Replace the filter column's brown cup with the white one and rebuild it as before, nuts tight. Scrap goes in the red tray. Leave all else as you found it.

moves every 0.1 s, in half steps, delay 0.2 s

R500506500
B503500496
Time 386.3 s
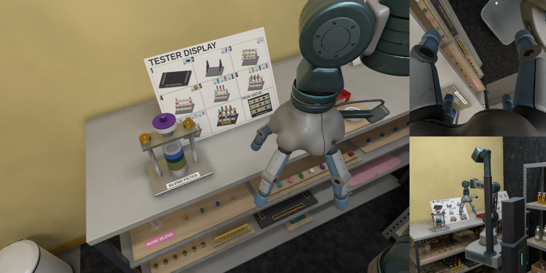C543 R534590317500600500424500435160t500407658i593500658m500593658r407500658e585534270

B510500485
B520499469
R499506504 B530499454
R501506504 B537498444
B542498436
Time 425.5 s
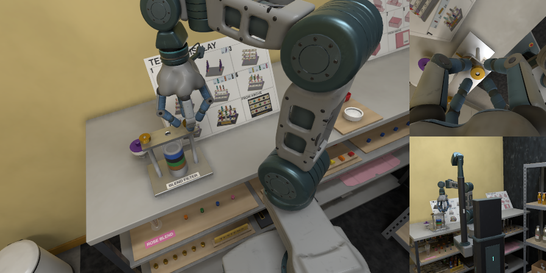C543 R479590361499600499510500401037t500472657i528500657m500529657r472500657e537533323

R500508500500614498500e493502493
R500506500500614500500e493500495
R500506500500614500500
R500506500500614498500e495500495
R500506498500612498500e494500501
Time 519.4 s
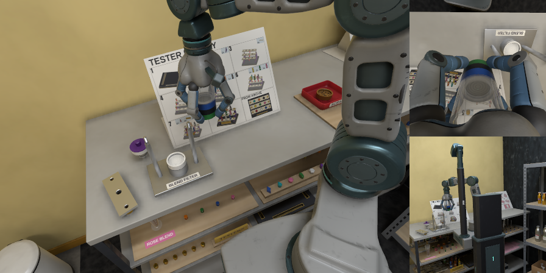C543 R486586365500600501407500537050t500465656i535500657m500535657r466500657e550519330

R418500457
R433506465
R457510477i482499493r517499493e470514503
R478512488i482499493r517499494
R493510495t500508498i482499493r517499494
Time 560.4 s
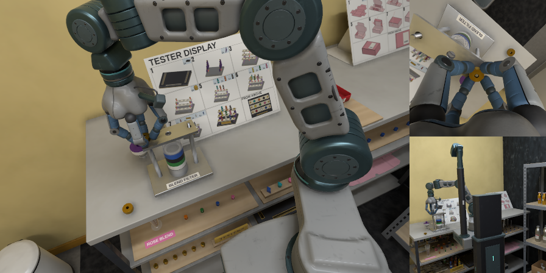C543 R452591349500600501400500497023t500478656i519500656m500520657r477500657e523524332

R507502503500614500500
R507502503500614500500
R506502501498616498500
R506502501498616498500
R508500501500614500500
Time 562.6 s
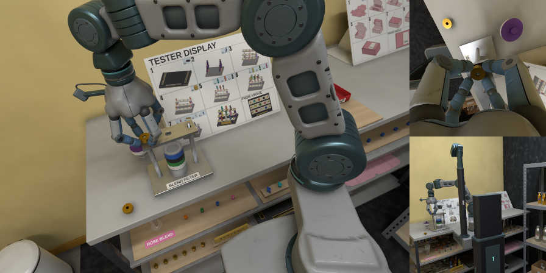C543 R453591349500600500564500577030t500476656i525500657m500525657r474500657e523523332

R500498500500418500500t500497501
R500500500500398498500
R502502500500388498500i501500500
R500502500500386500500
R500502500500388500500
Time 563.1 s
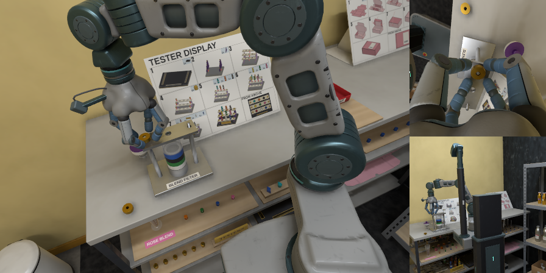C543 R453591349500600500493500600037t500472657i528500658m500528657r472500657e523523332

R500502500500388500500
R500504498500386500500e502508502
R502502500500386500500
R502502502500386500500
R498502500500386500500
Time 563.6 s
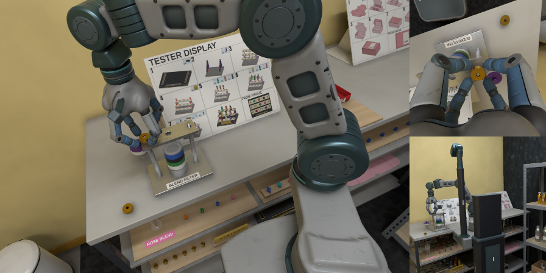C543 R453591349500600500410500545037t500472657i529500658m500528657r472500657e523524332

R500504498500386500500
R502502500500388500500
R500502500502388500500
R500502500502386500500
R500502498500386500500
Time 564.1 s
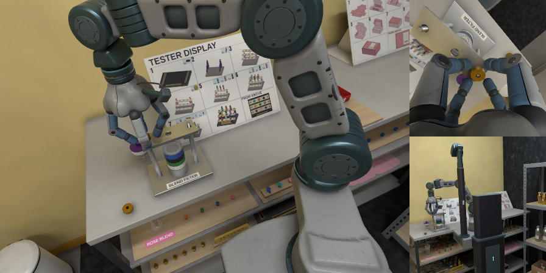C543 R453591350500600500416500445037t500472657i529500658m500528657r472500657e523524332

R500502500500386500500
R500502502500386500500
R500502500500386500500
R502502500500388500500
R500504500500390500500t500506500i494500500m500494500r506500500
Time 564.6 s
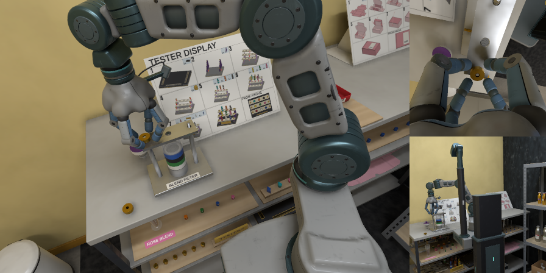C543 R453591349500600500506500400037t500472657i529500658m500528657r472500657e523524332

R500504500502406500500t500503500i498500500m500498500r502500500
R500504500502430500500t500504499i493500498m500493498r507500498
R500504498500462500500t500505500i495500500m500495500r505500500
R500502500500492500500
R502502500500526500500t500499500i497500501m500497501r498500501e504504499
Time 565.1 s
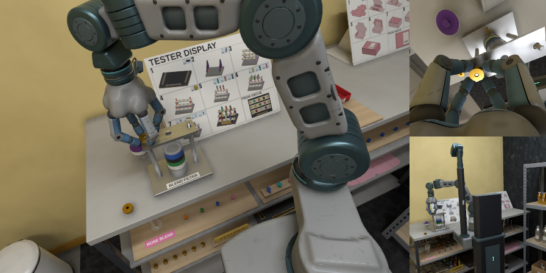C543 R453591349500600500571500429026t500477657i522500657m500522656r477500657e523524332

R502502500500554500500i495500500m500501500
R502504500500582500500t500505498i496500498m500496498r506500498
R500502500500602502500t500510497i493500496m500493496r512500495
R500502500500612502500t500510496i489500493m500488494r515500493
R500502500500614500500r514500494
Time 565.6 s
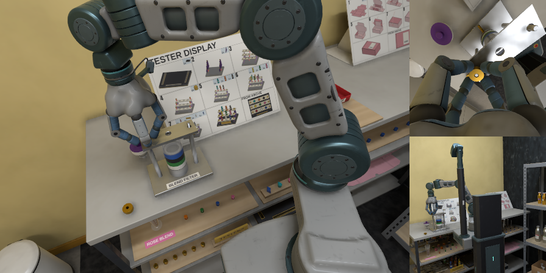C543 R453591349500600500523500403023t500478657i520500657m500521657r477500658e523524332

R500502500500614500500i489500495
R500500502500614500500t500508497m500488495
R502500502498614500500e501508506
R502502502498614500500
R502502502500614500500
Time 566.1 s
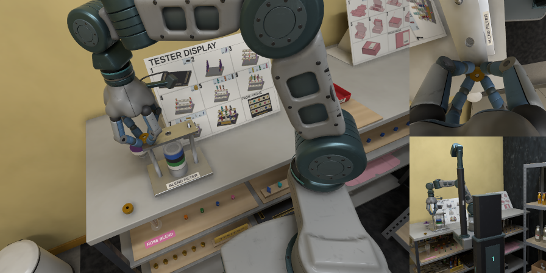C543 R453591349500600500427500431022t500479657i519500657m500521657r478500657e523524332

R502502502500614500500
R502502502500614500500
R502502502500614500500
R502502502498614500500
R504502501498614500500i489501495m501487494r512501495
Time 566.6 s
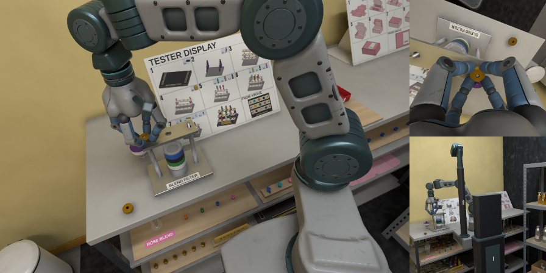C543 R452591349500600501404500528022t500480657i520500657m500521657r478500657e523524332

R504502501500614500500i489501495m501487494r512501495
R504502501500614500500i489502495m501488494r512502495
R504502501500614500500i489502495m501487494r512502495
R504502501498614500500i489502495m501487494r512502495
R504502501498614500500i489502495m502487494r511502495
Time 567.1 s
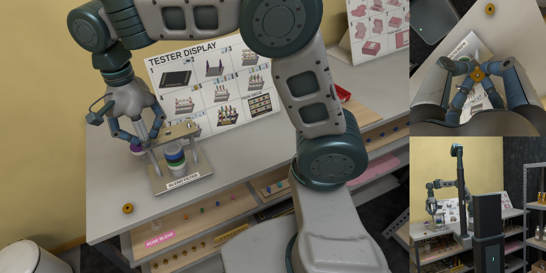C543 R452591349500600501476499597022t500480657i520500657m500521657r479500657e523524332

R504502501500610500500i489502495m502487494r511502495e502504500
R504502499500594498500i489502495m502487494r511502495
R504502499500570500500t500506497i491502495m501490495r508502496
R504502499500538500500t500502499i497501499m500497499r503501499
R506500499500514500500t500499500i501500500m500501500r499500500
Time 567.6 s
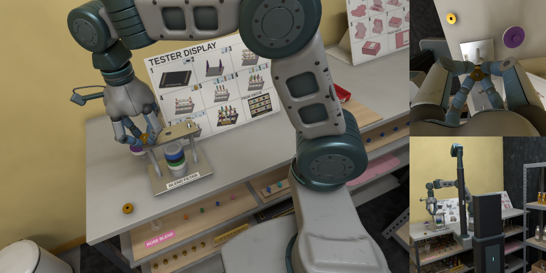C543 R452591350500600500560500580022t500479657i520500657m500521657r479500657e523524332

R504502499t500497500i503500500m500503500r497500500
Rt500495500i504500500m500505500r495500500
R502502500t500494500i507500500m500506500r494500500
hold
Rt500498500i503500500m500503500
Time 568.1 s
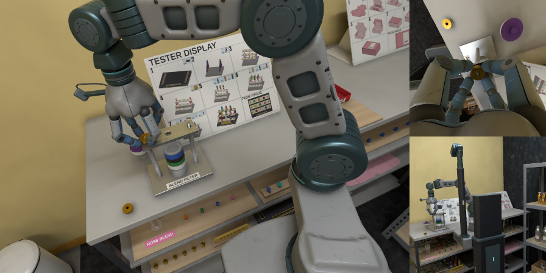C543 R453591349500600500565500576033t500473658i526500658m500525657r474500658e523524332

hold
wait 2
R500502500500496500500
R500500500500484500500
R500498500500468500500
R500498500500436500500
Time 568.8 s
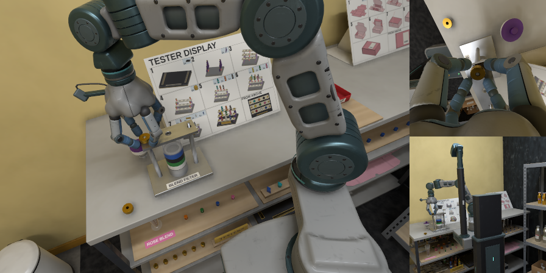C543 R453591349500600500561500579038t500471658i529500658m500528657r471500658e523524332

R500502500500406500500
R500502500500392500500
R502502500500390500500
R502502500500390500500
R500502500500390500500
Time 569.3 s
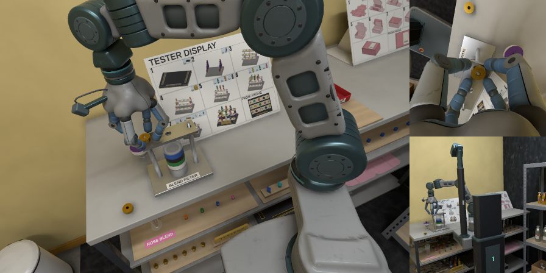C543 R453591349500600500485500599038t500471658i529500658m500528657r471500658e523524332

R500502500502388500500
R500502500502388500500
R500502500500390498500
R500504500500390498500e496508503
R500504500500388500500
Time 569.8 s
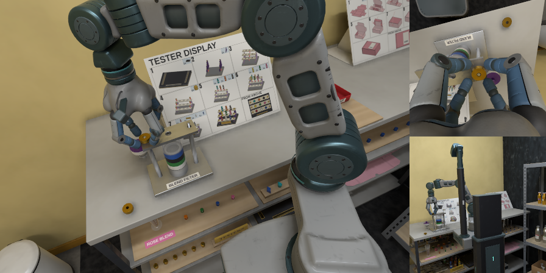C543 R453591349500600500408500539038t500471658i529500658m500528657r471500658e523524332

R502502500500388500500
R500502500500390500500
R498504500500390500500
R500502500500388500500
R500502500500388500500
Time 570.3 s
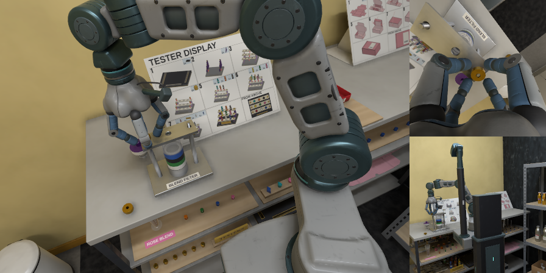C543 R453591349500600500419500442038t500471658i529500658m500528657r471500658e523524333

R500502500500390500500
R500504500500394500500t500506500i493500500m500495500r506500500
R502504500502420502500t500503499i497500499m500498499r502500499
R500504500500452502500t500505498i491500497m500492498r508500497
R502502500500478500500t500505500i495500500m500496500r505500500
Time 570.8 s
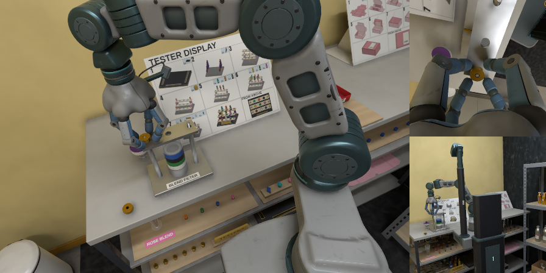C543 R453591350500600500498500400031t500475657i525500658m500526657r474500657e523524332

Rt500503501m500495501r503500501
Rt500503501i498500501m500503501r497500501
Rt500502498i496500498m500497498r505500497
R500504500500504500500t500506496i490500494m500489494r513500493
R500504498500524500500t500507496i489500494r515500493
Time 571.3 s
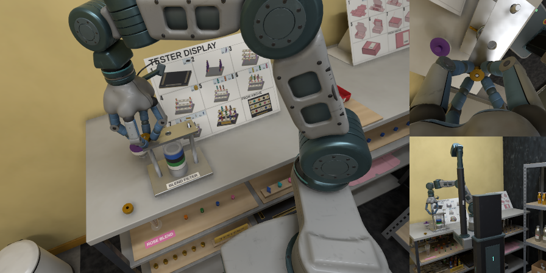C543 R453591350500600500508500400025t500478657i520500657m500523657r475500658e523524332

R500502498500550500500t500506497i491500495m500490496r513500495
R500502500500580500500
R500502500500600500500t500507497i489500495m500489496r514500494e502502500
R500502500500610500500t500508496i487500493m500487494r516500492
R500500500500614500500t500509496i485500493m500485493r518500492
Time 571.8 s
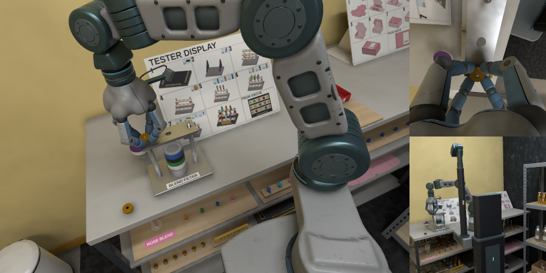C543 R453592349500600500456500410022t500479656i519500656m500521656r477500657e523524332

R500502502500614500500
R500502502500610500500
R502500502500596500500i485500492
R502502502500578500500
R502502502500568500500
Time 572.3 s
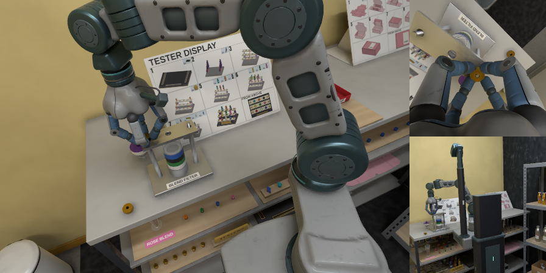C543 R453592349500600501401500487022t500480656i519500656m500521656r478500657e523524332

R503500504498566500500e501508506
R503500504498568500500
R505502503500568500500
R502502502500566500500
R504500501500566500500
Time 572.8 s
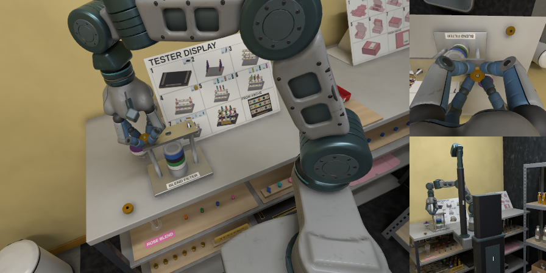C543 R452592349500600500412500548022t500480656i519500656m500521656r478500657e523525332

R505500503500566500500
R505502503500566500500
R505500503500568500500
R505500503498568500500
R506502501498568500500
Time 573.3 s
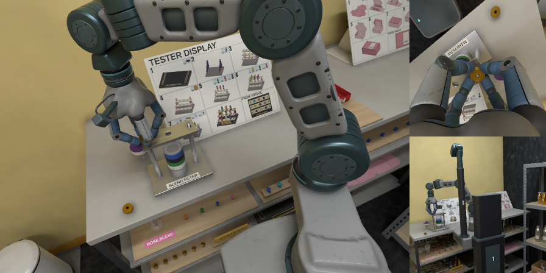C543 R452592349500600501455499589022t500480656i519500656m500521656r478500657e523524332

R506500501500564500500
R504500501500548498500
R502502502500532498500m500486493r514500492
R502502500500498500500
hold
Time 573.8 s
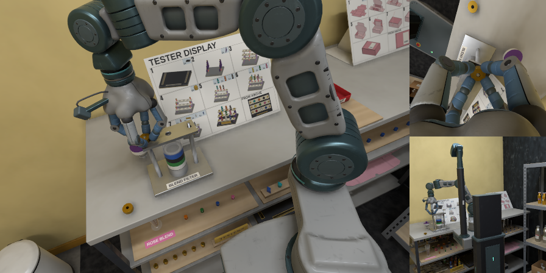C543 R453592349500600500501500600022t500480656i521500657m500521656r480500656e523524332

Ri482500491
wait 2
Rt500507497i485500492m501488494r511500494
Rt500503499i493500497m500495498r505500498
Rt500499500i501500500m500501500r499500500
Rt500497500i503500500m500503500r497500500
Rt500495500i504500500m500504500r495500500
R500502500t500493500i507500500m500507500r493500500
Rt500494501i507500500r493500501
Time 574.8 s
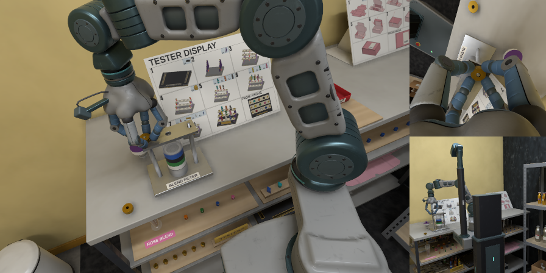C543 R453592349500600500496500600027t500477656i524500657m500523657r478500656e523524332

Rt500496501i504500500
Rm500502501
R500492500
R500480500t500498501i501500501m500502501r498500501
R500476500500496500500
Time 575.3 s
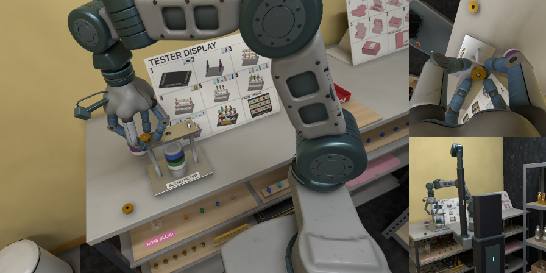C543 R453591349500600500496500600040t500470657i530500657m500530657r471500657e523524332

R500478498500490500500i501500500m500501500
R495484493500482500500r499500500
R489488486500474500500
R484494478500468500500
R481498473500464500500
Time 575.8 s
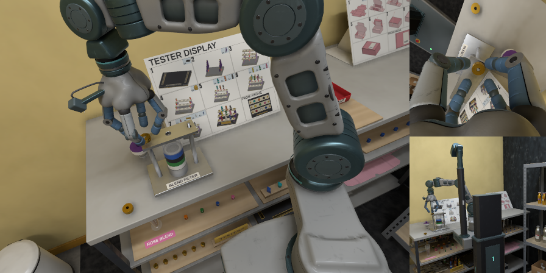C543 R452585348500600500486500599043t500469658i531500657m500531658r469500658e522523331

R479504469500464500500
R476508468500464500500
R476512466500462500500
R476512464500462500500
R476514464500464500500
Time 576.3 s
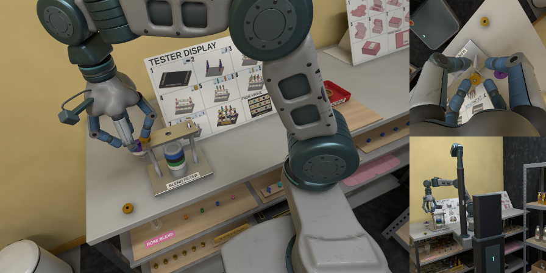C543 R446585341500600500455500589043t500469658i531500657m500531658r469500658e517524329

R476518468500464500500
R479522471500462500500
R481526473500464500500
R481528475500464500500
R484530478500464500500
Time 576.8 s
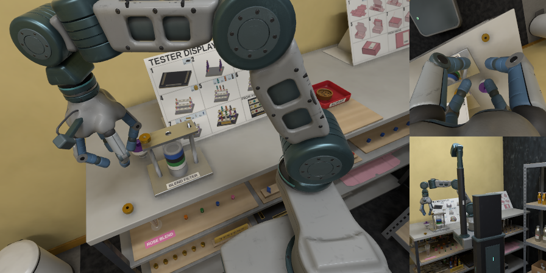C543 R440590332500600500427500568043t500469658i531500657m500531658r469500658e512525327

R487532484500464500500
R491536485500462500500
R491538485500462500500e489514496
R492538487498464500500
R492540491498464500500
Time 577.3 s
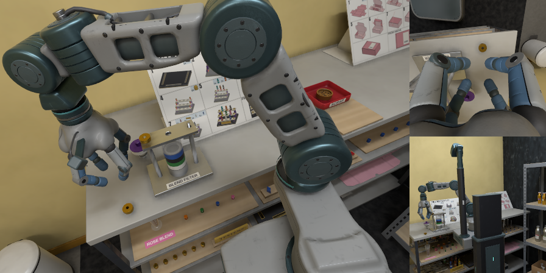C543 R436598327500600500408500540043t500469658i531500657m500531658r469500658e508528325

R495542493500464500500
R495544493500464502500
R497542494500464502500
R499544496500464500500
R497546496500464500500
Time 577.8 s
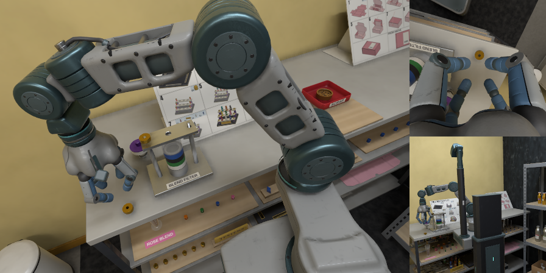C543 R435609324500600500400500507043t500469658i531500657m500531658r469500658e505530325

R498546498500466500500
R500540498500468500500
R500530500500476502500
R500522500500486500500
R500512500500494500500
